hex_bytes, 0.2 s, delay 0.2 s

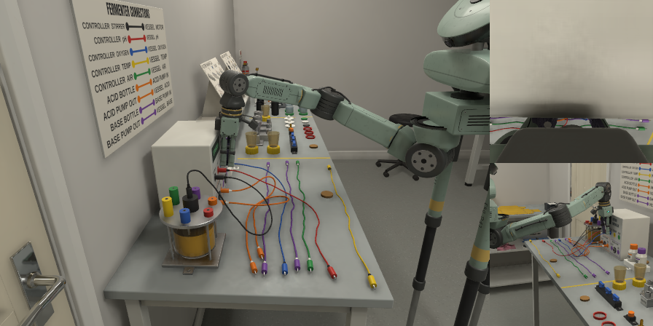R -71 384 990, -13 99 1, 6 0 100, 15. Base. Camera 528, -1 37 93, 100 4 0

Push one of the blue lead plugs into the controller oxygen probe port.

7DB80D799800800800CCB800800800
